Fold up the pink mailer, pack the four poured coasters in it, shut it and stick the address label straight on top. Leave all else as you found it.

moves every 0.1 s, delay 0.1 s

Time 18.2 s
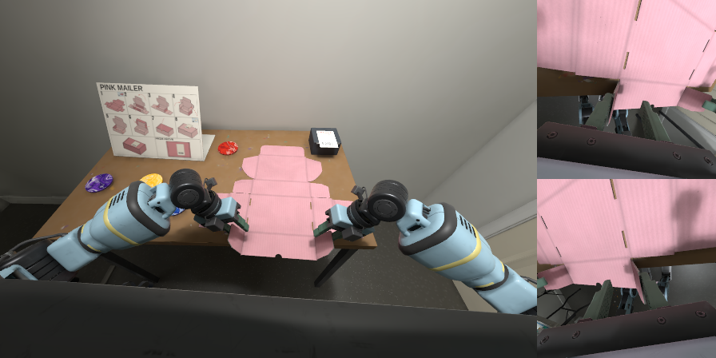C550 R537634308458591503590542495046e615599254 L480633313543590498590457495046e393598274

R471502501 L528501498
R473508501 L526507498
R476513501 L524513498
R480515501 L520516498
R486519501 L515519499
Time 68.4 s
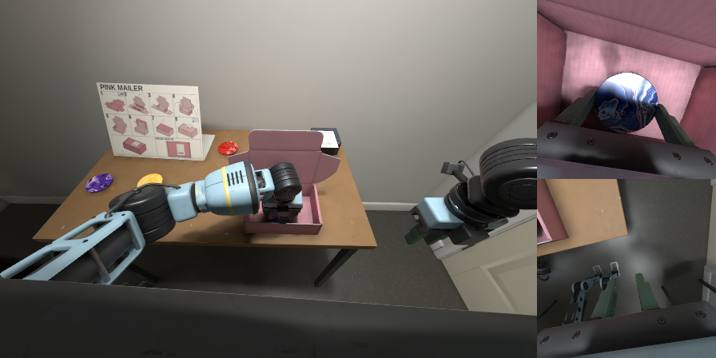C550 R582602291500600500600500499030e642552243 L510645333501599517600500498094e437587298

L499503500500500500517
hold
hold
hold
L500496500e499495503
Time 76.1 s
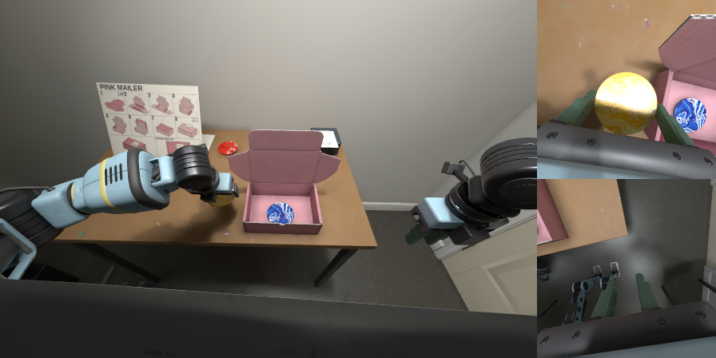C550 R582601291500600500600500499030e642552243 L465621337501593537600500498093e393577289

L553496495e546503521
L553496495e547503518
L553498494e548504514
L552498495e549502510
L546510496e543506505
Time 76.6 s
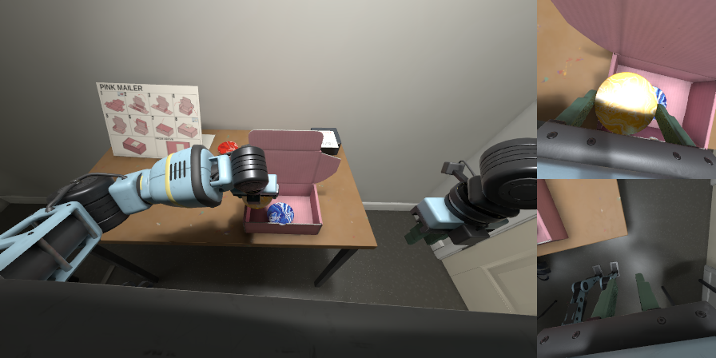C550 R582601291500600500600500499030e642552243 L496619334501593537600500498093e424580301

L535528498e531512498
L521543500e518518492
L508550501501501499500e507520489
L501545501e501519490
L498529500e499512493
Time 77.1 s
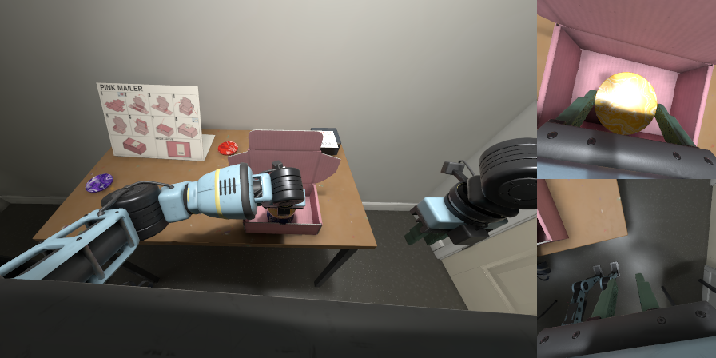C550 R582602291500600500600500499030e642552243 L510636333501593537600500498093e434586299

L499515500
hold
L499502500499500500517
hold
hold
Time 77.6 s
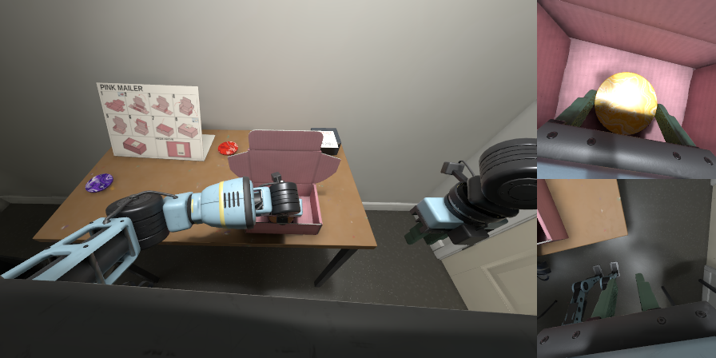C550 R582602291500600500600500499030e642552243 L510644334501593537600500498094e434590296

hold
L500488499
L500467499
L496453499497500500500
L489451497494500501500e492478512
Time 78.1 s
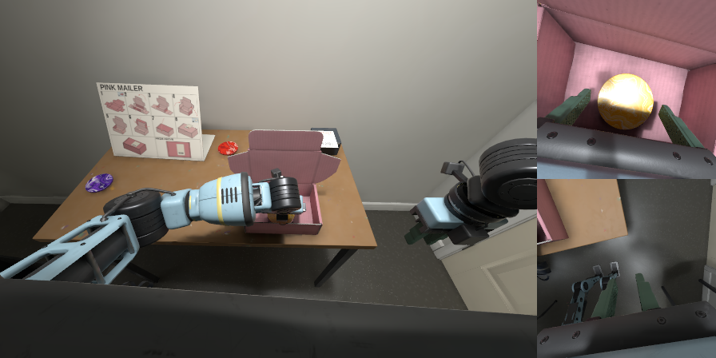C550 R582602291500600500600500499030e642552243 L509635333501593537600499498110e433585299

L478459497492500501500e483480509
L465469497492499500500e470486503
L455480497492499500500e461491498
L450487497492500501500e458493494
L449489497492500501500e457493491
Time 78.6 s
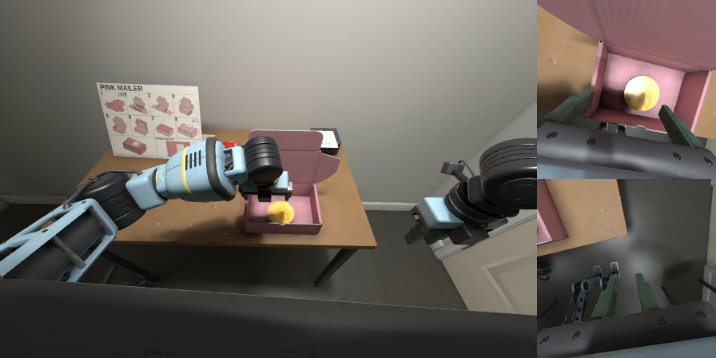C550 R582602291500600500600500499030e642552243 L495617331501597525600499498110e421579301

L449490497492500500500e458492488
L449491497491500500500
L449490496492500501500
L449490496492500501500
L450490497492500501500
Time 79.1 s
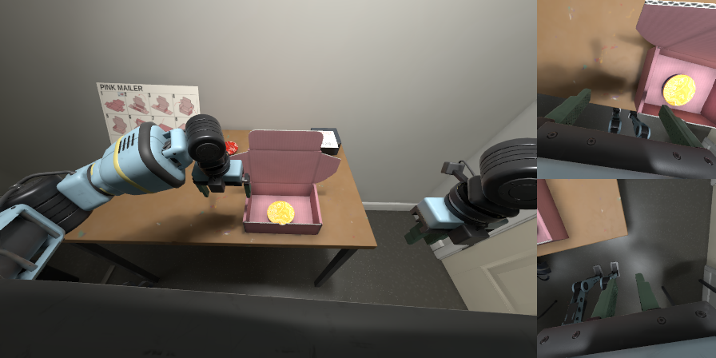C550 R582602291500600500600500499030e642552243 L464611329501600509600500498110e394573292

L449490497493500501500
L449490497496500500500
L461492497498500500500
L482497498
hold
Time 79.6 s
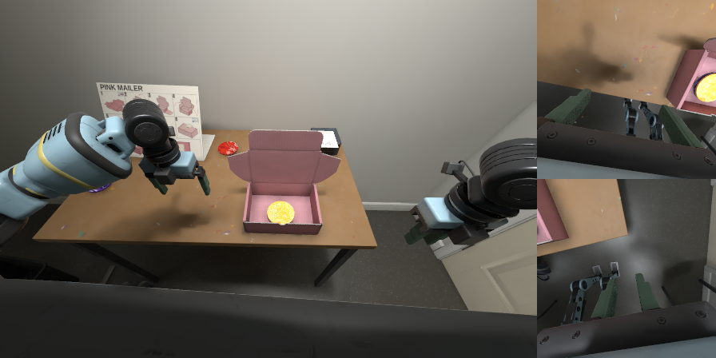C550 R582601291500600500600500499030e643552243 L441606327501600500600499498110e381569283

L501500501
hold
L500500500
B501500500
B507503500
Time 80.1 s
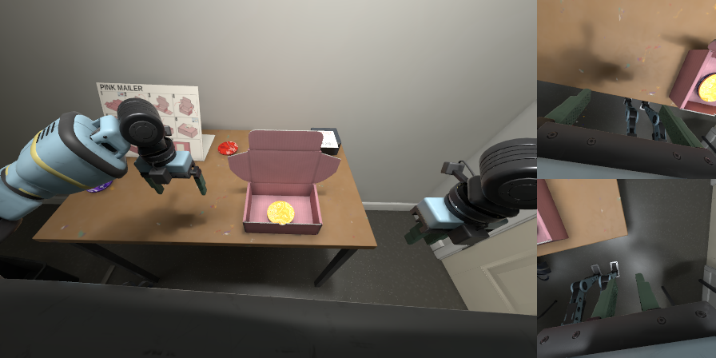C550 R582602291500600500600500499030e642552243 L440606327500600500600500498110e380569282

B519507501
B533512501
B545516501
B552519501
B555521502
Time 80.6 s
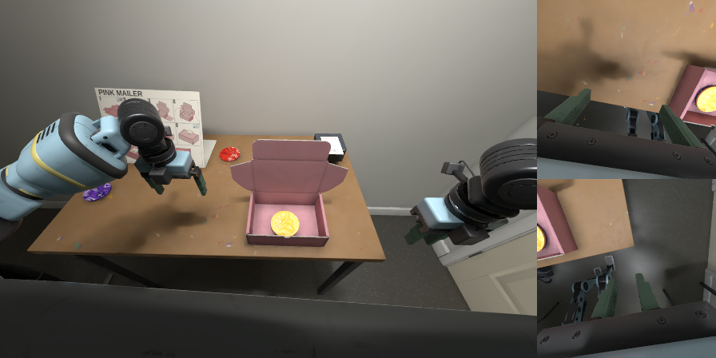C550 R582601291500600500600500499030e641552246 L440606327500600500600500498110e379569285

B554520502
B549518502
B541515501
B529511501
B515506501
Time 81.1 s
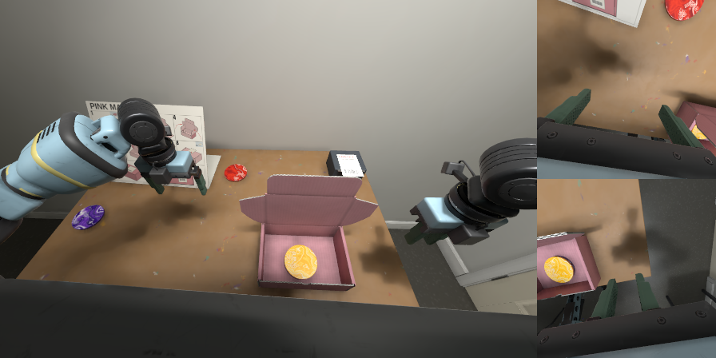C550 R582602290500600500600500499030e643552242 L440606327500600500600500498110e380569281

hold
hold
hold
hold
hold
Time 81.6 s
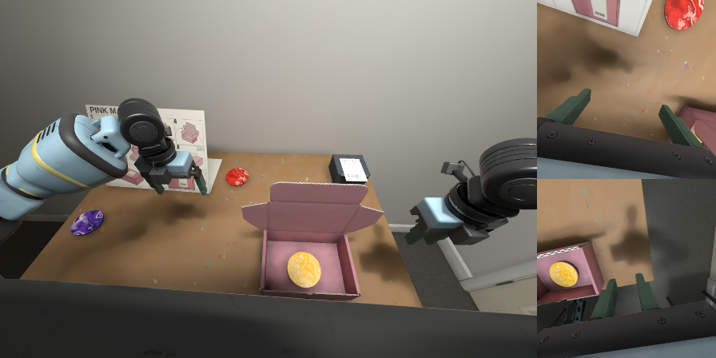C550 R582601291500600500600500499030e642552244 L440606327500600500600500498110e380569283

hold
hold
hold
hold
L478505500
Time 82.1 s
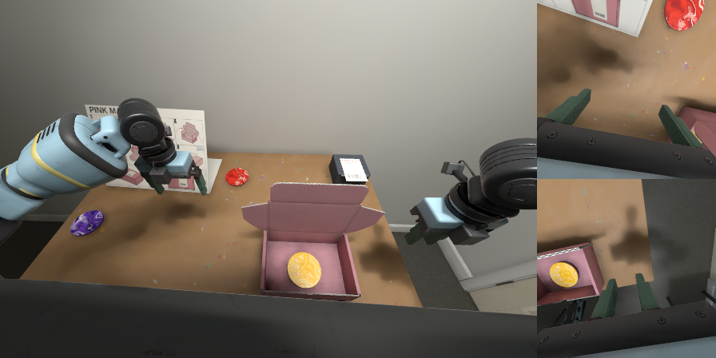C550 R582602291500600500600500499030e642552243 L440606327500600500600500498110e380569282

L455510498
L446511497
L447510498501500500500
L448511498502500500500
L448511498503500500500
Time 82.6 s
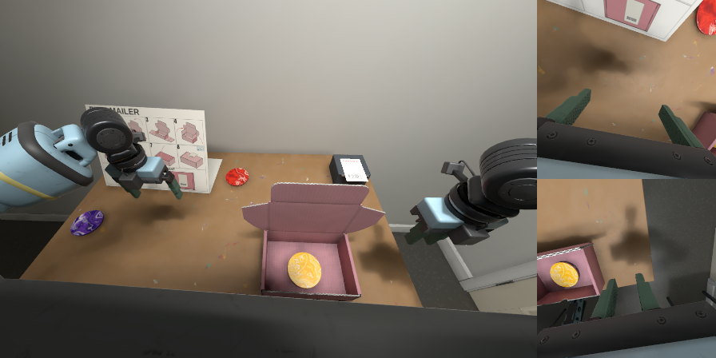C550 R582601291500600500600500499030e642552243 L416611326500600501600500498110e366564265

L447511498503500500500
L447511498503500500500
L448511498504500500500
L447511498504500501500
L448511498504500501500
